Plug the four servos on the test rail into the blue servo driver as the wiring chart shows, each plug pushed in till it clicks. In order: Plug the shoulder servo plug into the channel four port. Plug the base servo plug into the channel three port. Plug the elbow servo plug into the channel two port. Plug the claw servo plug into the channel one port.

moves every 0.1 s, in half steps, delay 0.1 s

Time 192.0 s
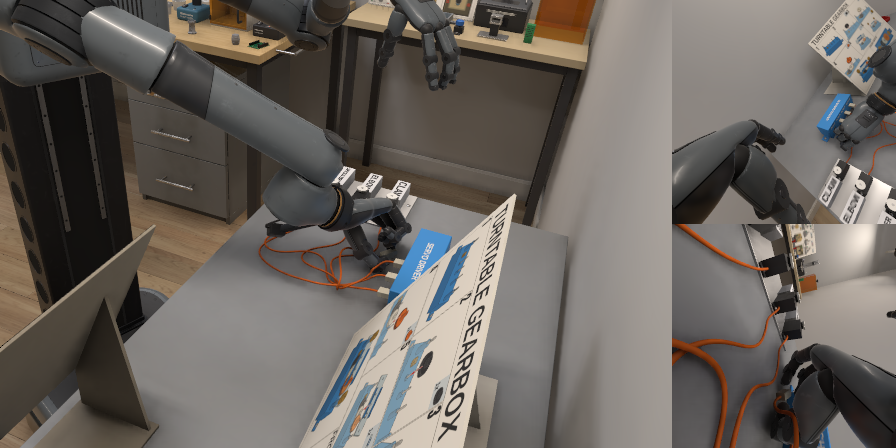C533 R535641447562576480547485587011t517527607i526566609m506544575r487541567e430550429 L539579497501600500429500570096t517513622i529394623m506393625r482393621e495587579

Rt500499500
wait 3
Rt500504500i499496500
R500498500t500505500
Ri499495500
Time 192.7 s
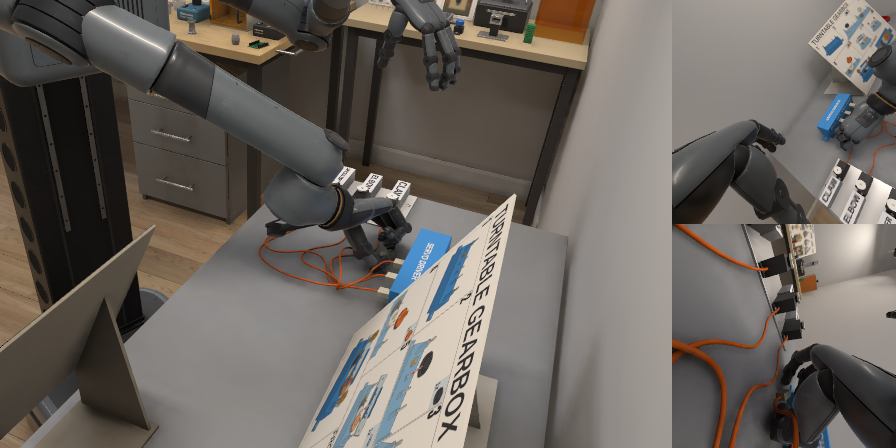C533 R535641447561576480547485587009t517528607i526564609m506544575r487541567e429549428 L539579496501600500429500570096t517513622i529394623m506393625r482393621e495587579

Ri499495500
Ri499495500
Rt500501500i499495500
Rt500502500i499495500
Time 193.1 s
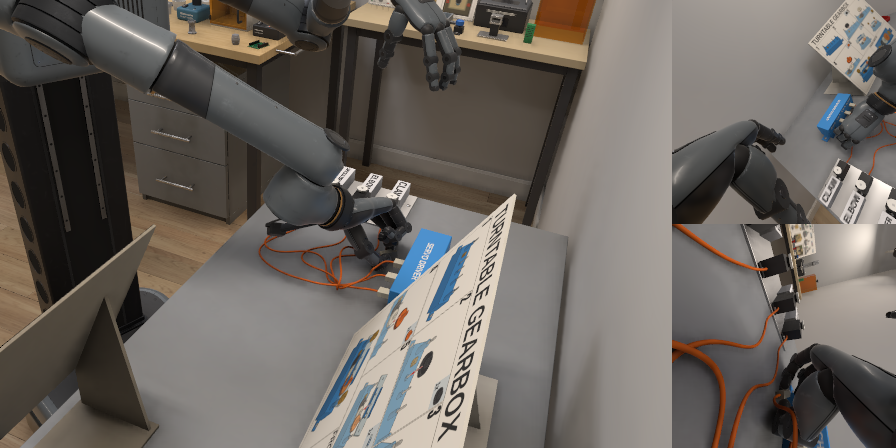C533 R535641447561576480547485587003t517531607i525558609m506544575r487541567e429549428 L539579496501600500429500570096t517513622i529394623m506393625r482393621e495587579

Rt500504500i499495500
Rt501500500i500499500
Rt501507496i499493495m500500498r500500498
Rt502515492i499487490m500500497r500500497
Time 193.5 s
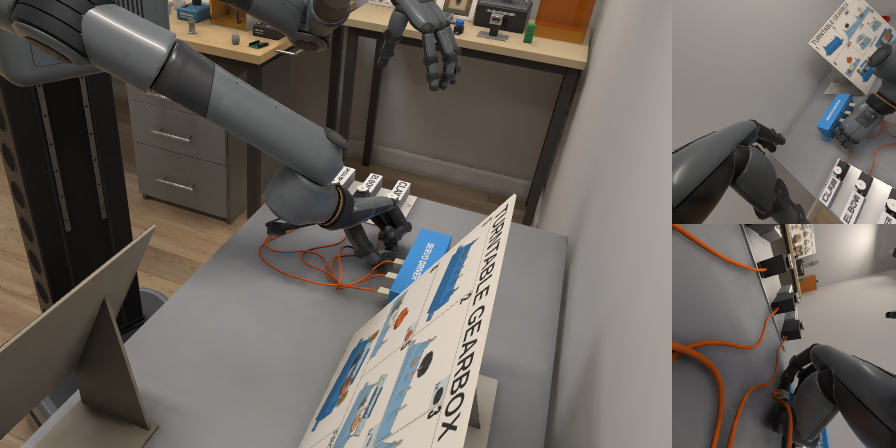C533 R535641447561576480547485587000t517533607i525554609m506544574r487541566e429549428 L539579496501600500429500570096t517513622i529394623m506393625r482393621e495587579

Rt502517492i499485489m500500497r500500497
Rt502512495i499489493m500500497r500500497
Rt502506497i499493496m500500497r500500497
Rt503506497m500500497r500500497
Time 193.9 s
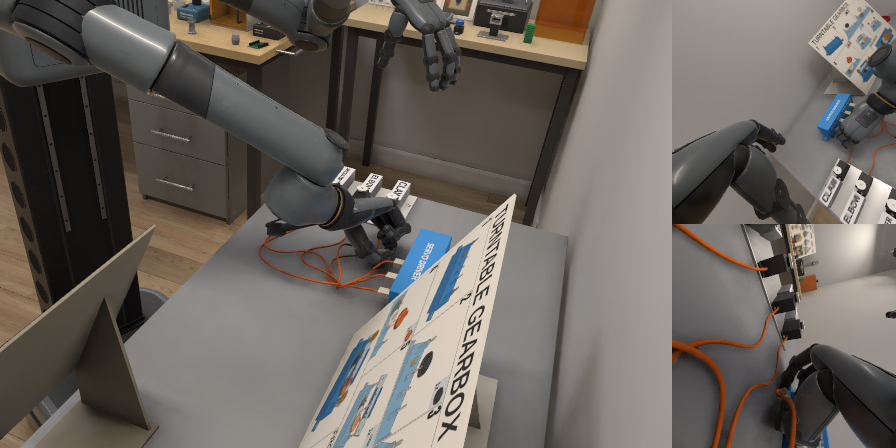C533 R535641447561576480547485587000t515535607i525554608m506544571r487541563e429549428 L539579496501600500429500570096t517513622i529394623m506393625r482393621e495587579

R494492503m500500497r500500497
R486476505t503507497m500500497r500500497
R474460502500506500500
R463450496500516500500t503508497i499492495m500500497r500501498
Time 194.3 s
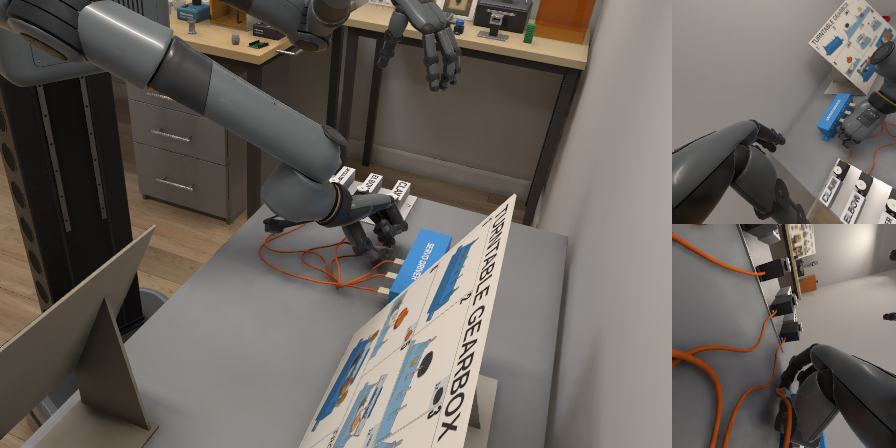C533 R533637448561576480548485587000t516534607i525554608m506544567r487541559e427544424 L539579496501600500429500570096t517513622i529394623m506393625r482393621e495587579

R457444489500526500500t503510495i499491493
R454442483501532501500t503512494i499489492m500501498r500501499
R456446476501536501500t504514493i499487491r500501499
R460456472500536500500t505516492i499485490m500501499r500501499
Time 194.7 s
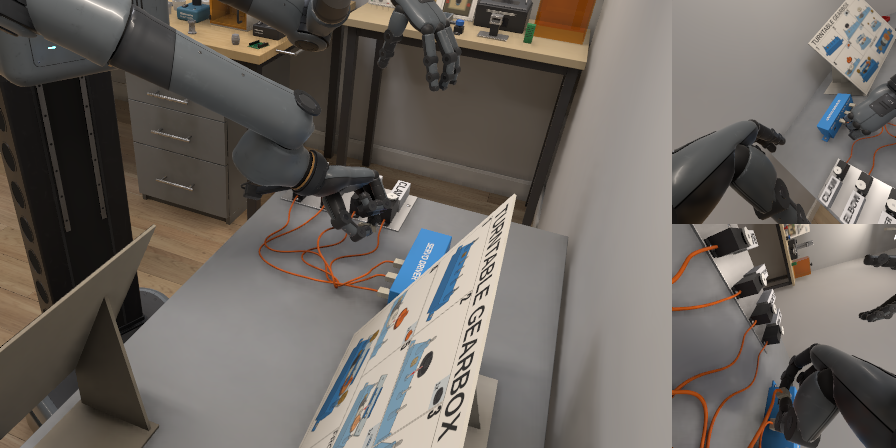C533 R523625444556577468565484575000t516534606i525554608m506545564r487542557e416538412 L539579496501600500429500570096t517513622i529394623m506393625r482393621e495587579

R466464466500536500500t505518491i499484488
R471470464501536499500t505518490
R474474461501536499500t506520489i499481486
R473478459500536500500
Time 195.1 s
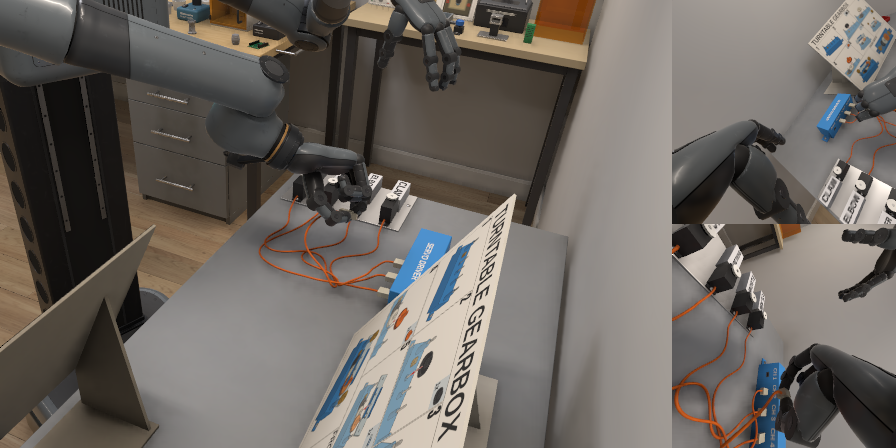C533 R516618436545577455582483554000t515535607i525553608m506545563r486543557e407539405 L539579496501600500429500570096t517513622i529394623m506393625r482393621e495587579

R474480458500536500500
R476488460500536500500
R474494458500538500500
R473500459500538500500
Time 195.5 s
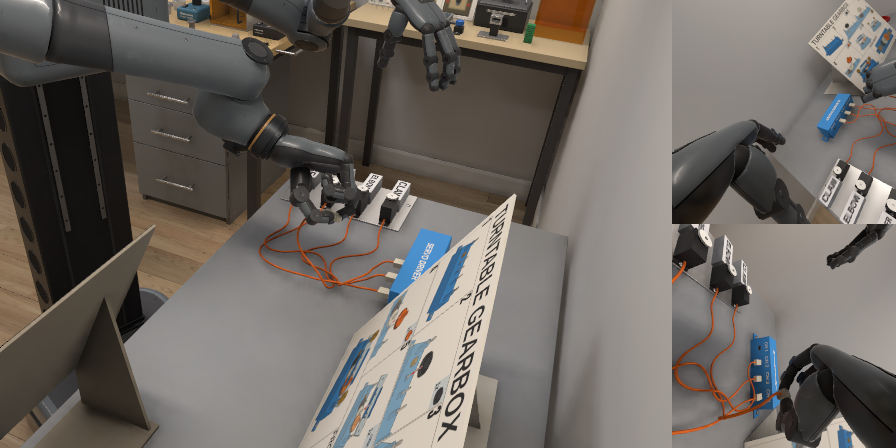C533 R509614426530577443595483526000t515536606i524553608m506545563r486543557e404540403 L539579496501600500429500570096t517513622i529394623m506393625r482393621e495587579

R474508458500536500500t506517491i499483488
R474516458499536501500t507519490i499482486
R474522458499536501500
R474524458500536500500
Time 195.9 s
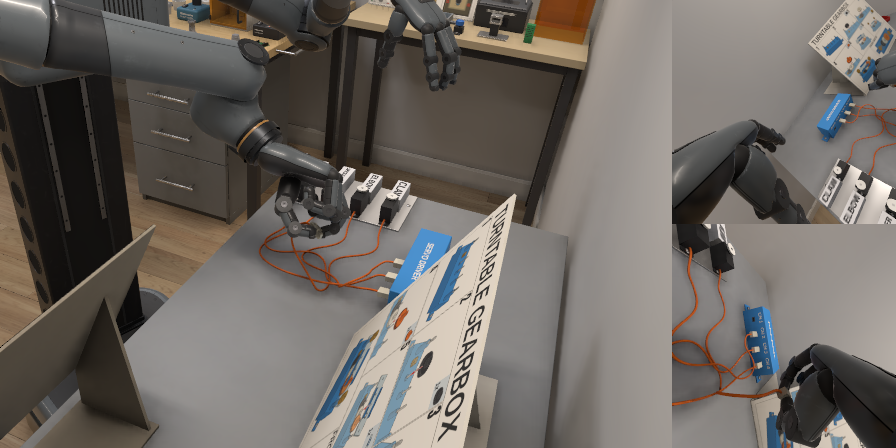C533 R503616417515577438599483503000t515536606i524553609m506545563r486543557e404542403 L539579496501600500429500570096t517513622i529394623m506393625r482393621e495587579

R473526457500536500500t506515493i499484489
R472528455499538499500t505511495i499488492m500500499r500501499
R475534455499536496500t505508497i499491494
R477542458499534493500t505509496i499490493e514522509
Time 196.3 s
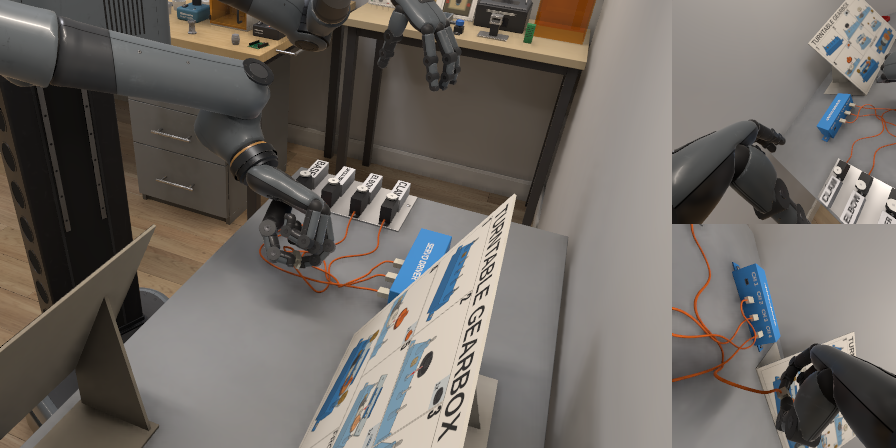C533 R496623406497577436594482473000t515536607i524553609m506545563r486543556e406547404 L539579496501600500429500570096t517513622i529394623m506393625r482393621e495587579

R479548463499530490500t505509496i499491494e522508515
R481550465496526487500e530498521
R487544471496520487500t504511495i499489492m500500501r500499501e528502521
R489538477498516489500t505513494i499487491e522506518
